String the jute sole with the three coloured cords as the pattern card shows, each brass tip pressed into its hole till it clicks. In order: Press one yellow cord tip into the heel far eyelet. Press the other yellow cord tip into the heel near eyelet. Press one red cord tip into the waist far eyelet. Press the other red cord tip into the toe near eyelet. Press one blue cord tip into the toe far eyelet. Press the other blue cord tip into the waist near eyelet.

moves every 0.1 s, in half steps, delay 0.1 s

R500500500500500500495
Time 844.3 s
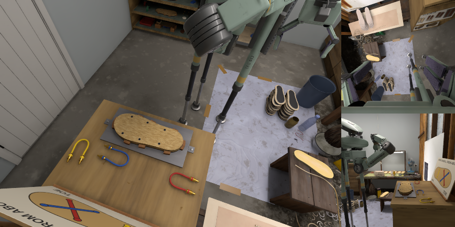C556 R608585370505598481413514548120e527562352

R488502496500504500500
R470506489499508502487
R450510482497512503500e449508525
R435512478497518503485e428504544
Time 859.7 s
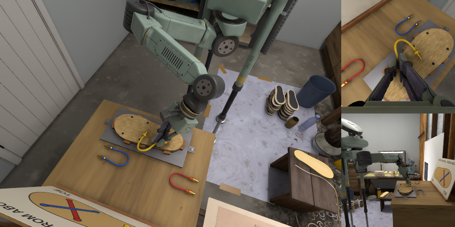C556 R500637314448582474455500589005e478582403

R500498500
R500490500500500500518
R500490500
hold
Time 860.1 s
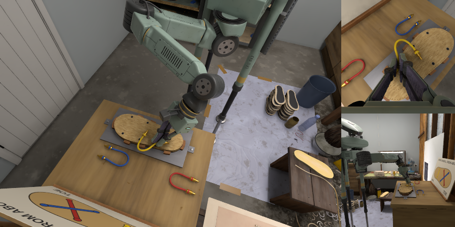C556 R500636314448582474455500589009e478581403

hold
hold
hold
R500498500501500498500
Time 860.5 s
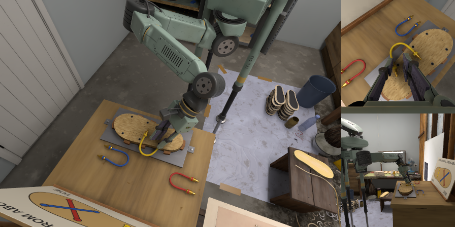C556 R500636314448582474455500589024e478581403

R503494503502502491500
R506490502504504485500
R507488503509506476500
R507488503512506469500
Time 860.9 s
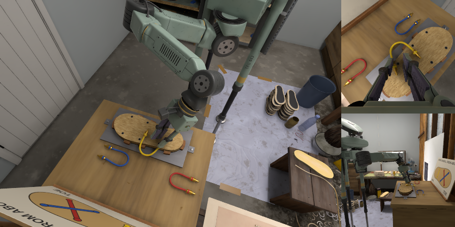C556 R501634315457588479458501591024e478582404

R506488502512508463500
R506490502516510459500
R509490502517510460500
R507488501516508461500
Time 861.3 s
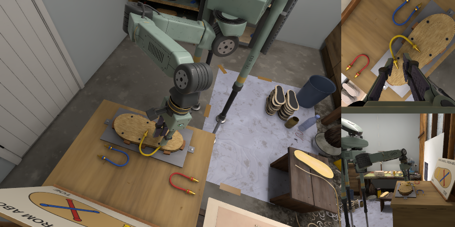C556 R502631316484598491465502593024e477586403

R506490499514508467500e502500491
R504490501513506472500e506482492
R503490500509504479500e505490491
R501492498507504485500e502500491
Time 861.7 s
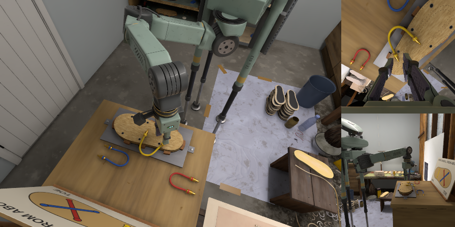C556 R503629316505600501469501595024e477585401

R501496498
hold
R500500500500500500500
hold
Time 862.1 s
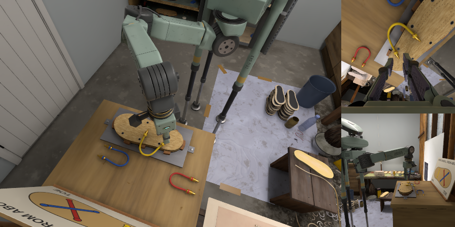C556 R503628315508600502470500595024e477585400

R498502499500498500500
R495506493500484500500
R492512488500468500500
R490516487500458500500e504504483
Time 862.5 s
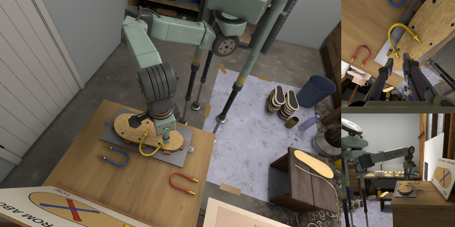C556 R502629314508600503459500591024e478587398

R490516487500452500500e507488488
R490516487499454502500e506492487
R492520488499462502500
R495526493500478500500
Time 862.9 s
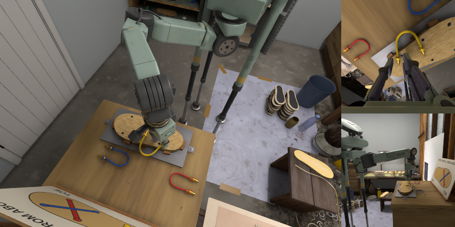C556 R500633312506600505434500575024e479587395

R497528497
R500520500
R500514500500500500476
R500508500
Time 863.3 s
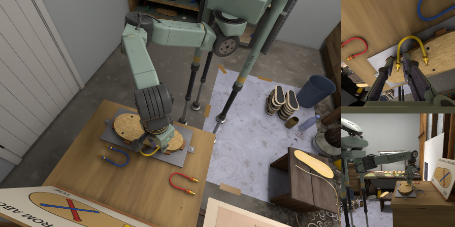C556 R500638311506600506429500571024e478589395

hold
hold
hold
hold
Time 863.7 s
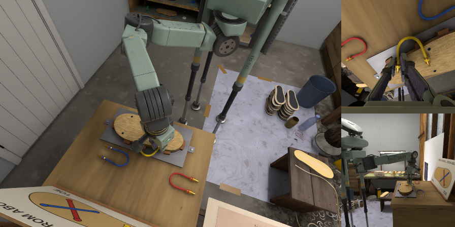C556 R500638311506600506429500571011e478589395

hold
hold
R499498502499500502500
R499492502497502507500
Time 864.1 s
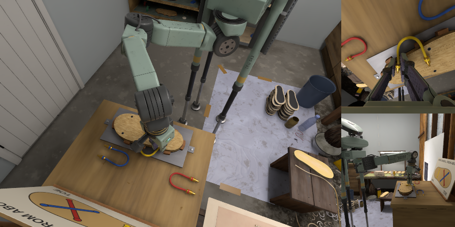C556 R500638311506600506429500571011e478589395

R498484499493504512500
R498482499488508521500
R497484500484510529500
R497484500479510535500
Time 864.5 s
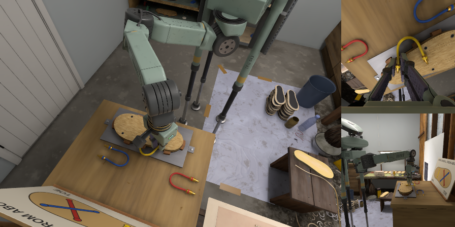C556 R500635311494600499433496574011e479583398

R497484500476512539500
R497484500473514543500e505476517
R494484501472514544500e499496507
R493486502469514544500e503488505
